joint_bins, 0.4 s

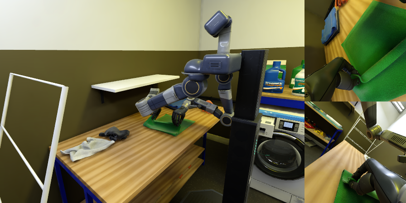R joints -16 -7 14 110 61 -91 -74, 315 -19 863, 3 40 -92, 7 91 40, 1, tips 15 32 124, 20 48 125, 6 48 126, -13 47 122, -28 49 110. L joints 12 64 -80 72 59 -65 -33, 541 -22 860, 26 30 -92, -12 95 28, 0, tips 15 -37 125, 23 -52 126, 4 -51 126, -12 -44 120, -28 -49 110. Torso joints 591. Base. Camera -261 913 1354, 63 -72 -28, -76 -65 -3

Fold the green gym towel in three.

138 123 139 115 144 120 103 0 128 128 128 128 128 128 128 128 128 128 128 128 128 128 128 104 131 130 103 129 127 132 0 128 128 128 128 128 128 128 128 128 128 128 128 128 128 128 128 128 128 128
